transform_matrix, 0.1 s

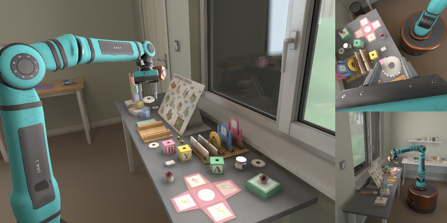R 562 164 275, -22 -48 -85, -90 43 0, 55. Base. Camera 185 -709 553, 44 82 -35, 86 -50 -7
matrix: -0.365 -0.904 -0.224 0.562 -0.767 0.428 -0.478 0.164 0.528 -0.003 -0.849 0.275; gripper: 0.055
base: 0.000 0.000 0.000

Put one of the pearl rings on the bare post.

matrix: -0.061 -0.997 -0.044 0.550 -0.814 0.076 -0.576 0.220 0.578 0.001 -0.816 0.302; gripper: 0.044
